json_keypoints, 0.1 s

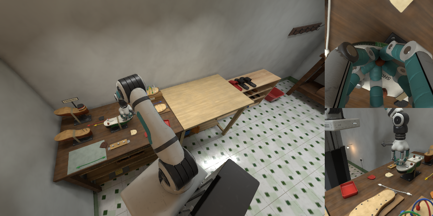R 679 -82 129, 0 0 -100, 62 79 0, 10, tips 0 -13 146, 14 -5 145, 5 12 146, -10 6 146, -10 -6 145. Base. Camera 2 132 978, 49 -45 -75, -68 -74 0
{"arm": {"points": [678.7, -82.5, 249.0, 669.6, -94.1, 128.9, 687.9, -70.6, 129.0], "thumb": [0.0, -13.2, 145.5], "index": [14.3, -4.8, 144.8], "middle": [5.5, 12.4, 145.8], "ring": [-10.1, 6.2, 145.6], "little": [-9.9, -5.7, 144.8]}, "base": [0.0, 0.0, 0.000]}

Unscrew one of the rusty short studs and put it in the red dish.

{"arm": {"points": [675.7, -81.0, 244.8, 672.7, -90.2, 124.8, 676.8, -70.6, 124.9], "thumb": [-1.0, -6.3, 141.3], "index": [4.4, 0.1, 138.9], "middle": [6.3, -5.1, 137.9], "ring": [-3.8, -3.6, 138.6], "little": [0.3, 1.2, 138.3]}, "base": [-0.2, 0.0, 0.000]}
